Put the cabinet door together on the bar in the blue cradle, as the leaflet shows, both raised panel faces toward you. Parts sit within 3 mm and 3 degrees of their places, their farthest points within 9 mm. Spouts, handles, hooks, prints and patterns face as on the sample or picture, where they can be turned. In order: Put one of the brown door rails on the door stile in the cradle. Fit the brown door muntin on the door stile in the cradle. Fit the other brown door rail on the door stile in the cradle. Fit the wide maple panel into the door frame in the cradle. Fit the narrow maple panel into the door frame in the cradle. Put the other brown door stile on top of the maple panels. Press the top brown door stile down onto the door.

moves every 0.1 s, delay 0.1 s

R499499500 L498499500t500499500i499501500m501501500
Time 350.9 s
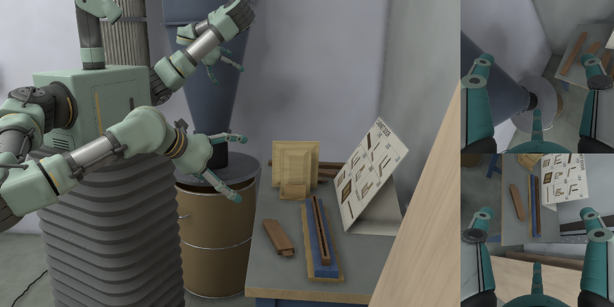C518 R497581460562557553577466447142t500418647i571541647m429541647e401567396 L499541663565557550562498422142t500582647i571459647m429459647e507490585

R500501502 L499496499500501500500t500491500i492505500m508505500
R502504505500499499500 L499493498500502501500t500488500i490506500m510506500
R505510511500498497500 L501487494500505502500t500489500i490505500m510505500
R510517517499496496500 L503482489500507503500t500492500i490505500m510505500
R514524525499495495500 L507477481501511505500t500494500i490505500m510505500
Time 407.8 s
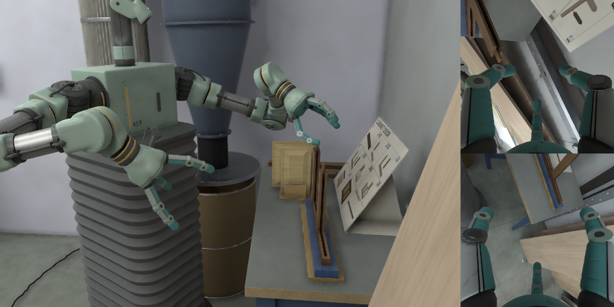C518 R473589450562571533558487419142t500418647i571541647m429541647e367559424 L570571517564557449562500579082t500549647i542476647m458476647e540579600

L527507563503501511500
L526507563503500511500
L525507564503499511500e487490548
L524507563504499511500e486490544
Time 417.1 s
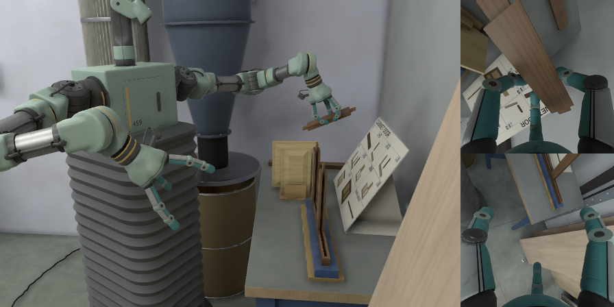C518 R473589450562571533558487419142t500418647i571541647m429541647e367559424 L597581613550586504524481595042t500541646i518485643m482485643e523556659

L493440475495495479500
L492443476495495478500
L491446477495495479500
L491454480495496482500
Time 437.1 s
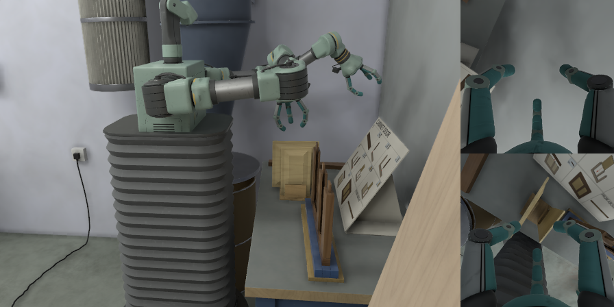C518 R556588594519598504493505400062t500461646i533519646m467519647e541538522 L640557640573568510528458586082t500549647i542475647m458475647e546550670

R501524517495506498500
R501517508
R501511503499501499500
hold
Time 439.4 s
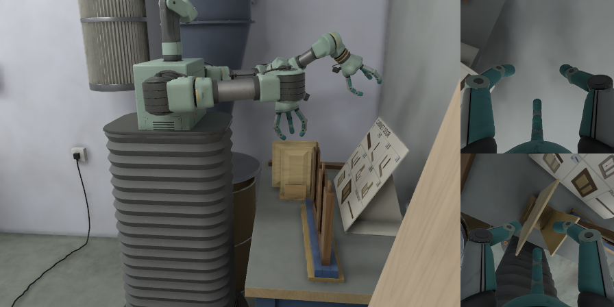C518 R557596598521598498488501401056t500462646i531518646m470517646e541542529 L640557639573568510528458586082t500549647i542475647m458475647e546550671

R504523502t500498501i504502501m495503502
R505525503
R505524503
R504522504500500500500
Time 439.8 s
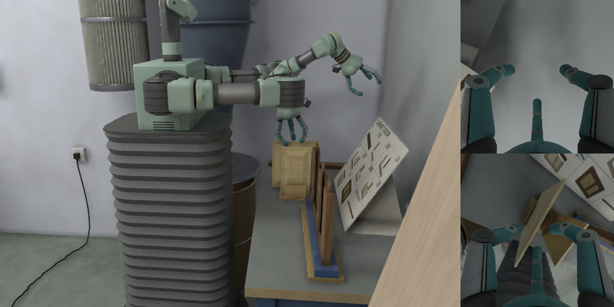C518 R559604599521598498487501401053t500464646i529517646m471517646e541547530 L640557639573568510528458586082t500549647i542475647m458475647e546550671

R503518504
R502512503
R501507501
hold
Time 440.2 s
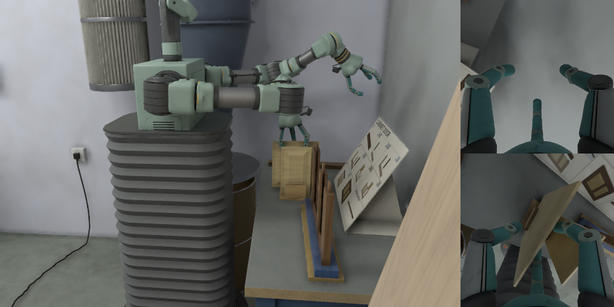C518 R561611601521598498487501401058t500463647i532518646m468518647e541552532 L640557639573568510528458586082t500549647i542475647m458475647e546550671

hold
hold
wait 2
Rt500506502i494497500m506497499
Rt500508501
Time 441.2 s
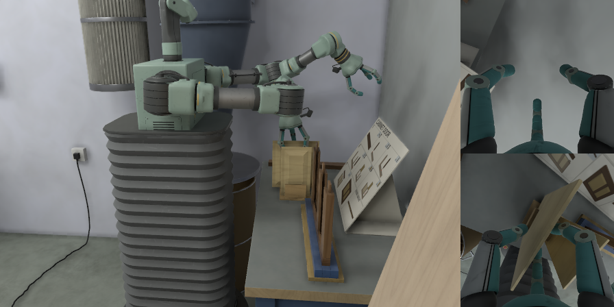C518 R561612601521598498487501401040t500477647i526515646m474515647e541553532 L640557639573568510528458586082t500549647i542475647m458475647e546550671

Rt500511498
Rt500511498
Rt500512497
Rt500512496
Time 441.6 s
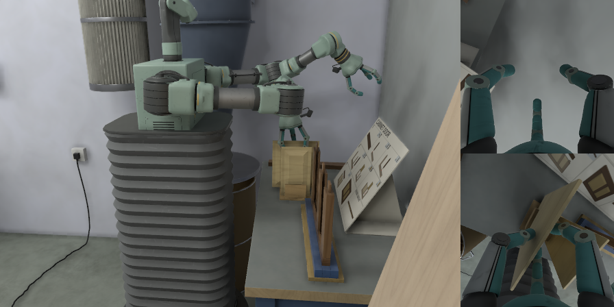C518 R561612601521598498487501401031t500491645i526516646m474516647e541553532 L640557639573568510528458586082t500549647i542475647m458475647e546550671

Rt500512495
Rt500512495i501498501m500497499
Rt500513494i501495501m500495499
R499498499i501492500m500492498
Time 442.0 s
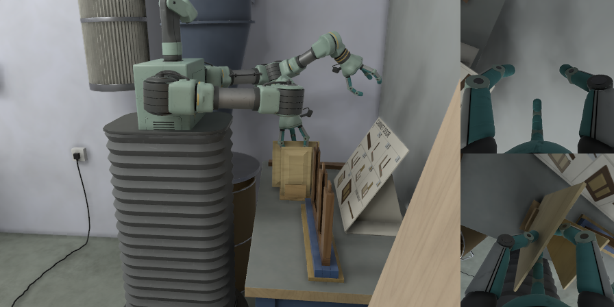C518 R561612601521598498487501401030t500495645i526518647m474518647e541553532 L640557640573568510528458586082t500549647i542475647m458475647e546550671

R499494499t500512493i501490499m501490497
R499489499i500490498m502489497
R499479499
R498470499
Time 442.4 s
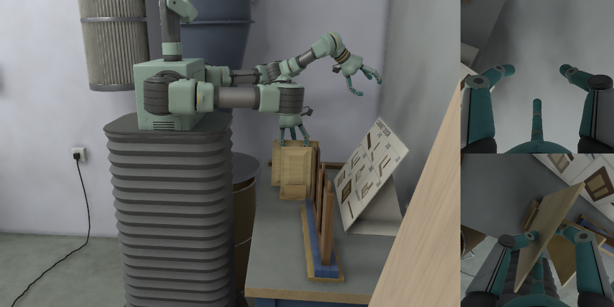C518 R561609601521598498487501401029t500495645i526517647m474517646e541550532 L640557639573568510528458586082t500549647i542475647m458475647e546550670

R498463499e501481501
R498464499e500481501 Le501501498
R499470500
R499480499
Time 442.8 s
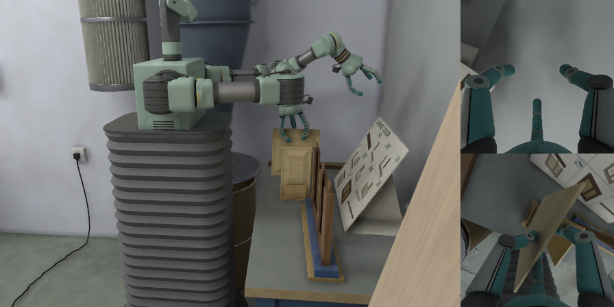C518 R561599601521598499487501401029t500495645i526517647m474517646e541545532 L640557639573568510528458586082t500549647i542475647m458475647e546549671

R499488499
hold
hold
hold
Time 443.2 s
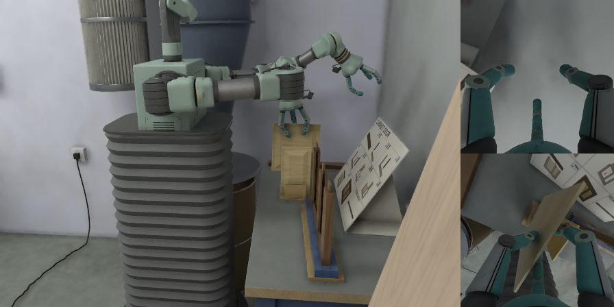C518 R561595601521598498487501401029t500495645i526517647m474517646e541541532 L640557639573568510528458586082t500549647i542475647m458475647e546550671

hold
R499493497500501500500
R499488495501503500500
R500477492501506500500
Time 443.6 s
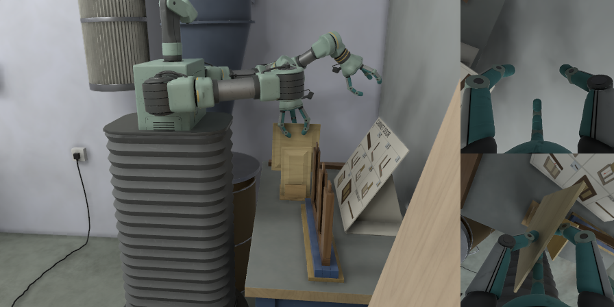C518 R561594601521598498486501401029t500495645i526517647m474517646e541540532 L640557639573568510528458586082t500549647i542475647m458475647e546550671

R501468489501509500500
R504455485501512500500
R507447481501515500500
R509441480501518501500
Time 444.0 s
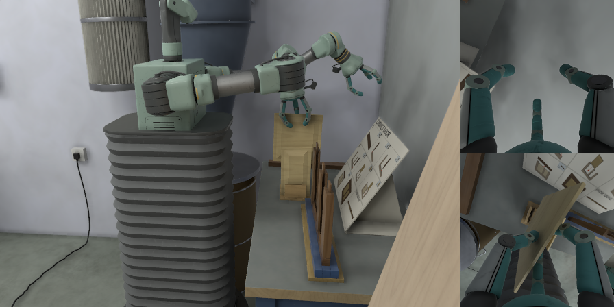C518 R563580596520598497472503404029t500495645i526517647m474517646e540531529 L640557639573568510528458586082t500549647i542475647m458475647e546550671

R511440480501520501500e492463495
R512442480501521502500
R513446479500521503500
R513451478499522503500
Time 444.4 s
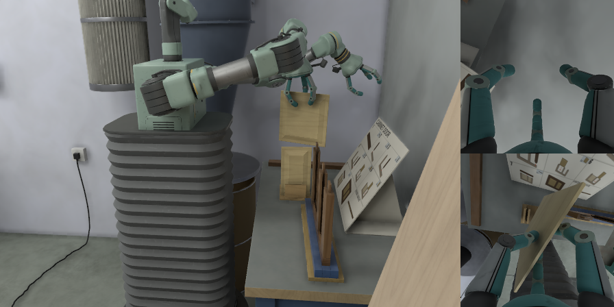C518 R566562590518598494452503412029t500495645i526517647m474517646e537520527 L640557639573568510528458586082t500549647i542475647m458475647e546549671

R513457477499523502500
R511465474498523501500
R510471471498523500500
R507478467497523499500
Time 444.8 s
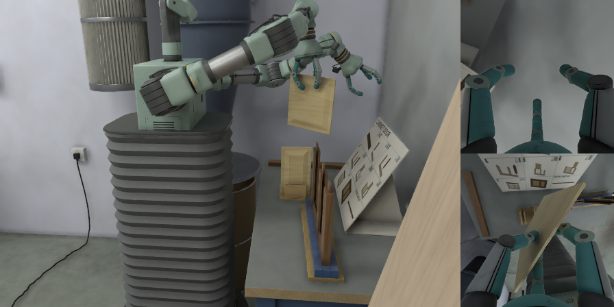C518 R571548581512599488429500429029t500495645i526517647m474517646e533508527 L640557639573568510528458586082t500549647i542475647m458475647e546549671

R505483464497523497500
R502488459497522495500
R499491455498522494500
R497494450498522494500
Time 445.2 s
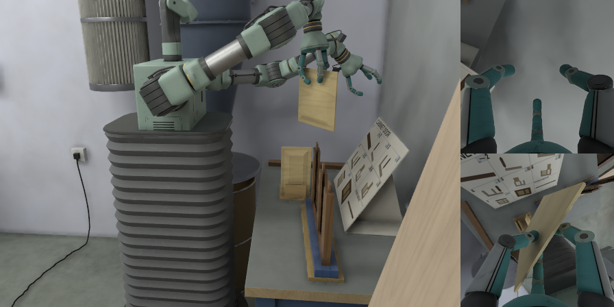C518 R573543568511598482412501452029t500495645i526517647m474517646e530503522 L640557639573568510528458586082t500549647i542475647m458475647e546549671

R495496447499522495500
R495498445499522497500
R494498444500522499500e489495460
R494499444500523501500
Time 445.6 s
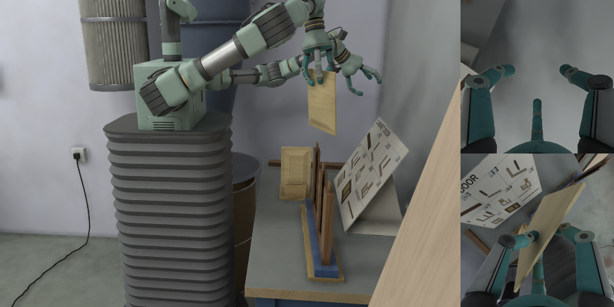C518 R571542549511597477403506477029t500495645i526517647m474517646e527501507 L640557639573568510528458586082t500549647i542475647m458475647e546549671

R494498445501522503500
R495502451501519504500
R496506459501516505500
R497509470501511504500
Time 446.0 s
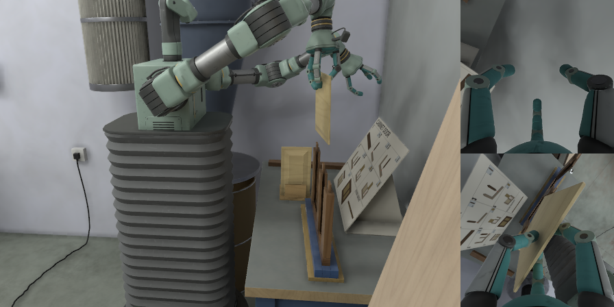C518 R568542531502597477400503503029t500495645i526517647m474517646e522500493 L640557639573568510528458586082t500549647i542475647m458475647e546549671

R497510480501508503500
R498509489500504502500
R498508496
R498504499
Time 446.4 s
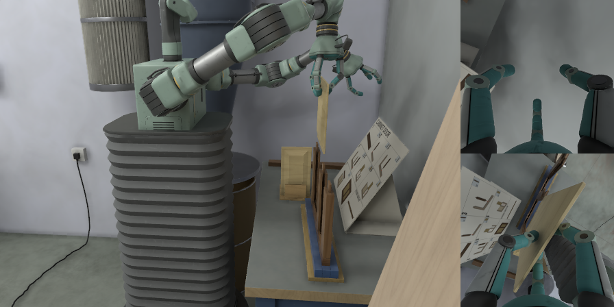C518 R568547524496597478401499513029t500495645i526517647m474517646e521503487 L640557639573568510528458586082t500549647i542475647m458475647e546549671

R498501500
hold
hold
hold
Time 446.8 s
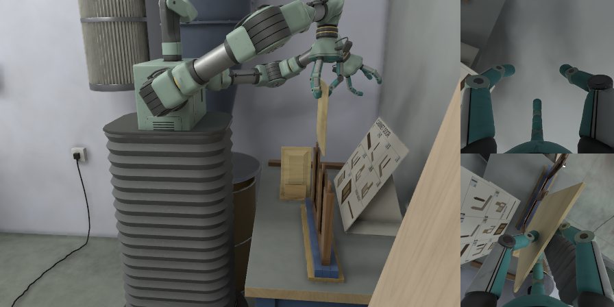C518 R567547524496597477401499513029t500495645i526517647m474517646e521504487 L640557639573568510528458586082t500549647i542475647m458475647e546549671

R499501500
R498505500
R498510500
R497513499
R498515499
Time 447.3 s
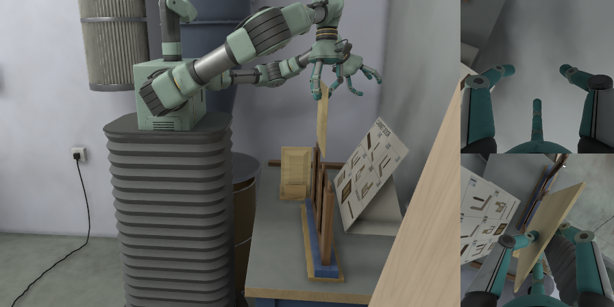C518 R567550524496597477401499513029t500495645i526517647m474517646e522506486 L640557639573568510528458586082t500549647i542475647m458475647e546549671

R498515500501501499500
R498514500
R498513500
R498512499500500500500
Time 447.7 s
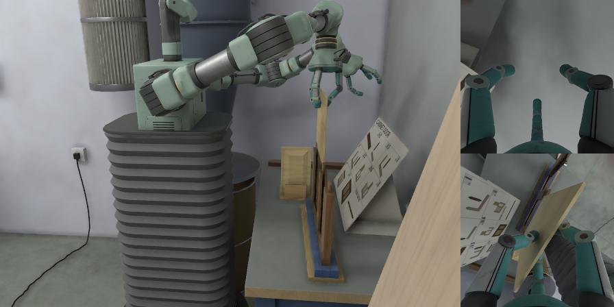C518 R567556524496597478401499513029t500495645i526517647m474517646e524510484 L640557639573568510528458586082t500549647i542475647m458475647e546549671

R498511499
R498509500
R499506500
R499503500
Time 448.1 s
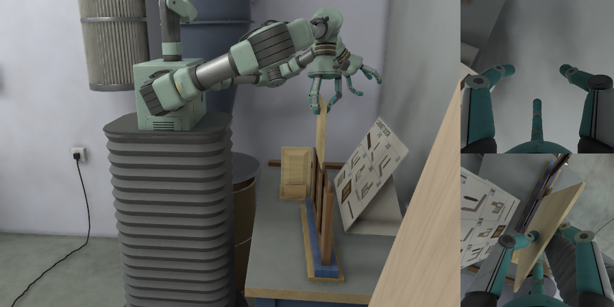C518 R567560524496597478401499513029t500495645i526517647m474517646e524513483 L640557639573568510528458586082t500549647i542475647m458475647e546549671

hold
hold
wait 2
R498503499
R498509499
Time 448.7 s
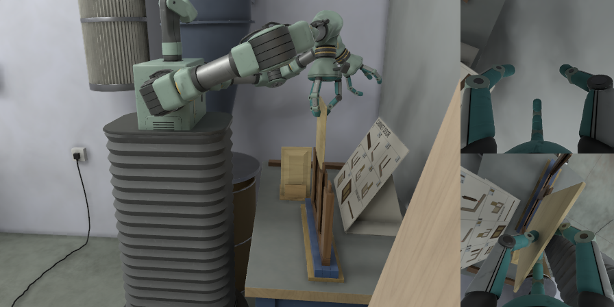C518 R567561524496597478401499513029t500495645i526517647m474517646e525514483 L640557639573568510528458586082t500549647i542475647m458475647e546549671

R498519499
R499528500
R499535500
R499538499e508533496
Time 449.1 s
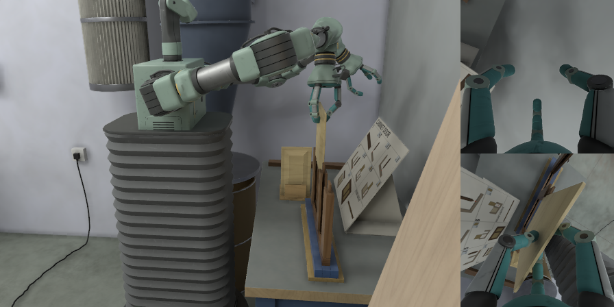C518 R567567524496597478401499513029t500495645i526517647m474517646e526518482 L640557639573568510528458586082t500549647i542475647m458475647e546549671

R498538499
R498538499
R498538500500499500500 L498498499
R498538500
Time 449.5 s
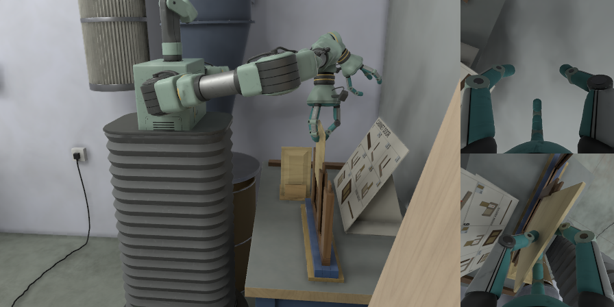C518 R567581524496597478401499513029t500495645i526517647m474517646e528529480 L640557639573568510528458586082t500549647i542475647m458475647e546550671

R498536500
R498533499
R499527499
R499521499
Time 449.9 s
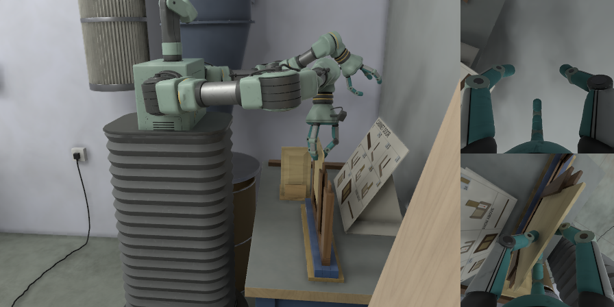C518 R567595524496597478401499513029t500495645i526517647m474517646e529538479 L640557639573568510528458586082t500549647i542475647m458475647e546550671

R499515500
R499511500
R499507500
R499505500
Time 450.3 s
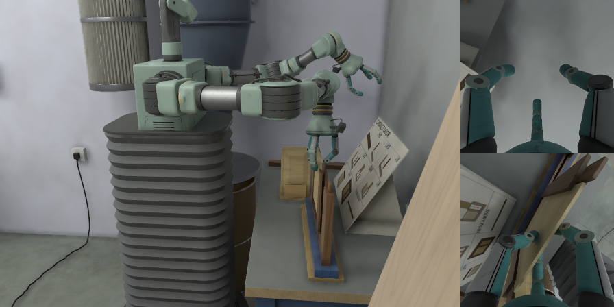C518 R567602524496597478401499513029t500495645i526517647m474517646e529543479 L640557639573568510528458586082t500549647i542475647m458475647e546550671

hold
hold
Ri500497500m500497501
Ri500495499m500495501
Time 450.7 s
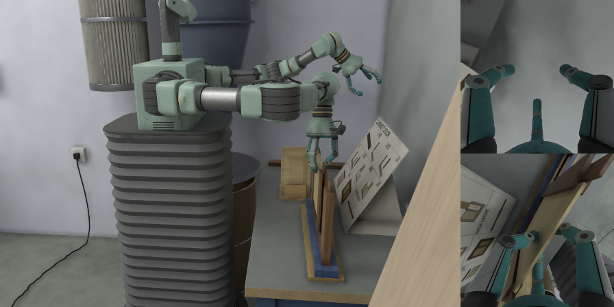C518 R567603524496597478401499513029t500495645i526517647m474517646e529544479 L640557639573568510528458586082t500549647i542475647m458475647e546550671

Ri499492499m500492502
Ri499489499m501490501
Ri497488498m502489500
Ri496488497m503488497
hold
Rt500509495i500498500m499498499
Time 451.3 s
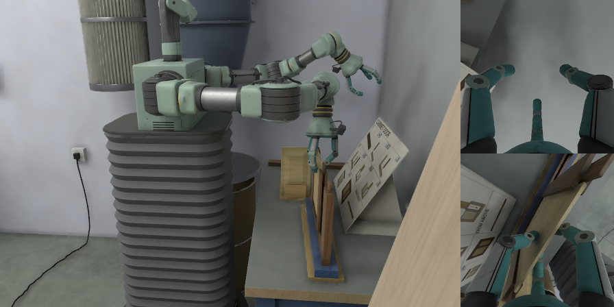C518 R567603524496597478401499513029t500495645i526517647m474517648e529544479 L640557639573568510528458586082t500549647i542475647m458475647e546550671

Rt500503498i500499500m500500501
Rt500499500i501500500m499500501
Rt500497500i502500500m498500500
R499499500t500496500i503501500m497500500
R499498500t500496500i505501500m496501500
R499495500t500478501i511504500m491503499
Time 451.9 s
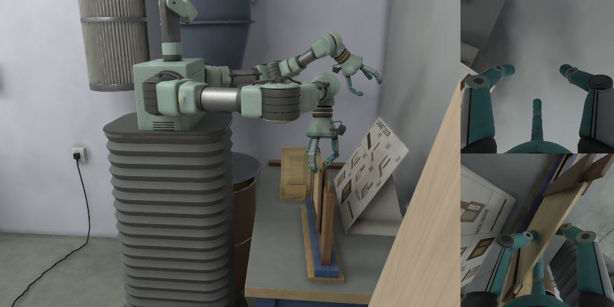C518 R567603524496597478401499513035t500492644i528520647m472519648e529544479 L640557639573568510528458586082t500549647i542475647m458475647e546550671

R498491500t500473502i515506500m487505499
R498485500t500475502i510504500m490503499
R497477500i503501499m496501499
R497469500t500494500i498498499m502498499
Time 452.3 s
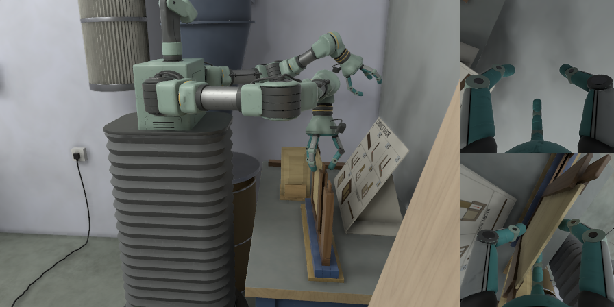C518 R567600524496597478401499512070t500465647i541525647m461523647e529541479 L640557639573568510528458586082t500549647i542475647m458475647e546550671

R496465502501498500500i496497500m505497500e500482503
R496464506501496499500i495496500m505497500
R495469511501491499500i495497500m503498500
R496474515500487499500
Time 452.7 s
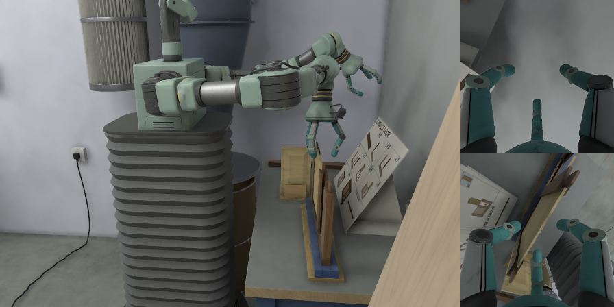C518 R566588525498598479400500510065t500461647i537521647m465520647e529534480 L640557639573568510528458586082t500549647i542475647m458475647e546550671

R495484520500483500500i498499500
R495491524500480499500
R495496526501478499500
R495497527501477499500
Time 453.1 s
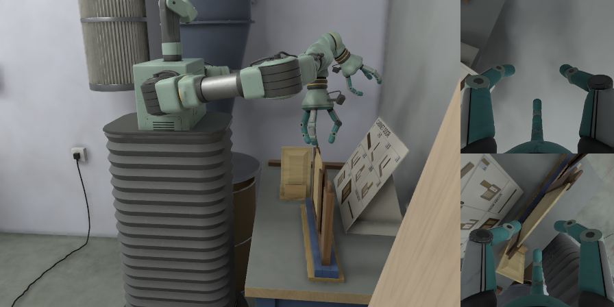C518 R566583532502598478400500492063t500461647i534520646m466520647e530530483 L640557639573568510528458586082t500549647i542475647m458475647e546550671

R494498527501477499500
R493499527501477499500
R493500527501477499500
R493500527501477499500
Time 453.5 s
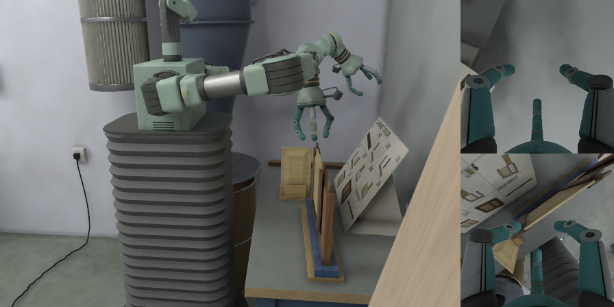C518 R565583542509598481407502464063t500461647i534520646m466520647e532529488 L640557639573568510528458586082t500549647i542475647m458475647e546550671

R492501527500477499500
R491501527500477500500
R490502527500477500500
R490503527501476500500
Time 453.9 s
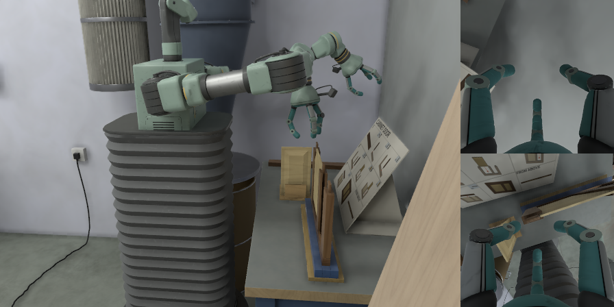C518 R563583553515598485423502436063t500461647i534520646m466520647e535528495 L640557639573568510528458586082t500549647i542475647m458475647e546550671

R489504527500477500500
R489505527500477500500e506508517
R488505527500477500500
R488506527500477500500
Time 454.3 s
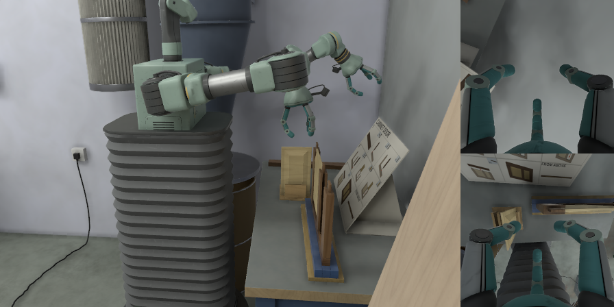C518 R560585562519598489442502418063t500461647i534520646m466520647e536529500 L640557639573568510528458586082t500549647i542475647m458475647e546550671

R488507526500477500500
R488509526500478500500
R489511523500480500500
R491514519500483500500
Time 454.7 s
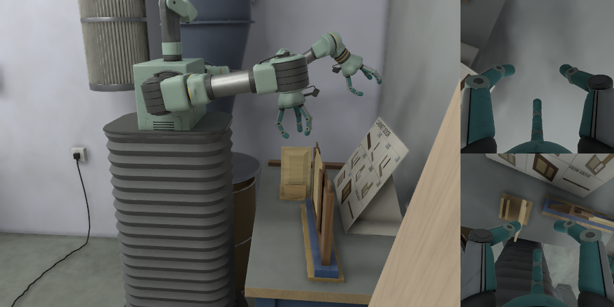C518 R557588573521598495468502405063t500461647i534520646m466520647e538531506 L640557639573568510528458586082t500549647i542475647m458475647e546549671

R494515514500487500500
R496514509500491500500
R498511505500495500500
R500509501
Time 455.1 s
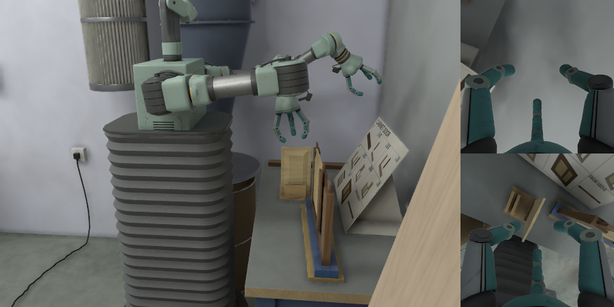C518 R555593579521598498485501401063t500461647i534520646m466520647e539534510 L640557639573568510528458586082t500549647i542475647m458475647e546549671

hold
hold
hold
hold
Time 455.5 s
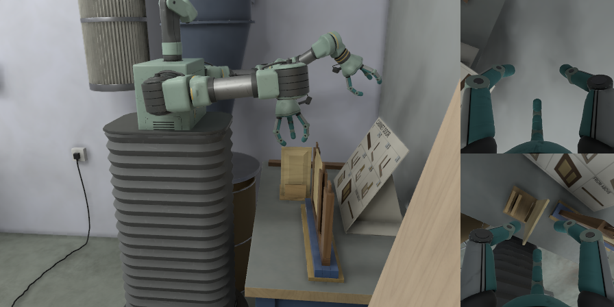C518 R555596580521598498487501401063t500461647i534520646m466520647e540536510 L640557639573568510528458586082t500549647i542475647m458475647e546549671

hold
R499502500t500502500i497498500m503498500
R500507500t500507499i491495498m509494498
R501514501t500503499i497498499m504498499
R502520501t500499500i501501500m499500500
R503524502500499501500t500497501
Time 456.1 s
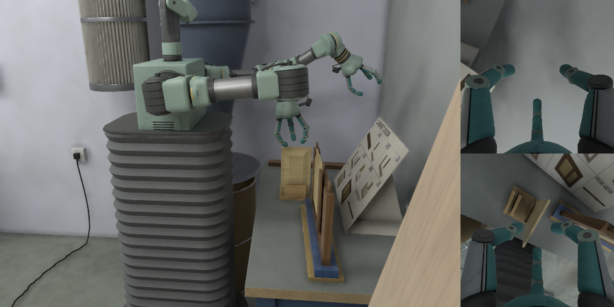C518 R556598580521598498487501401051t500466646i529517645m471516646e540538511 L640557639573568510528458586082t500549647i542475647m458475647e546549671

R504525502
R504523504
R503520504
R502515504
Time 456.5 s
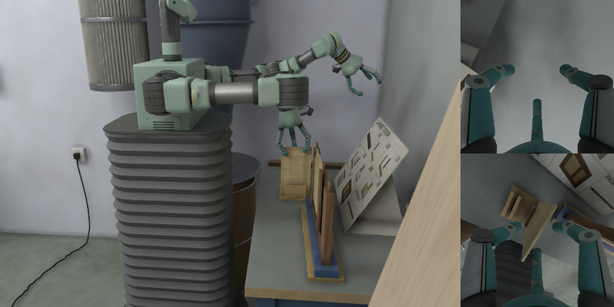C518 R558608581520598498488501401058t500463647i532519646m468518646e540545513 L640557639573568510528458586082t500549647i542475647m458475647e546549671

R501509502
R500504501
hold
hold
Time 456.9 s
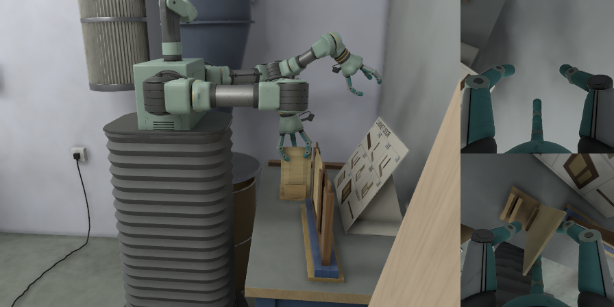C518 R558612582520598498488501401058t500463647i532519646m468518646e541547514 L640557639573568510528458586082t500549647i542475647m458475647e546549671

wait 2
Rt500505502i495497500m506497500
Rt500507501
Rt500508501
Rt500510499
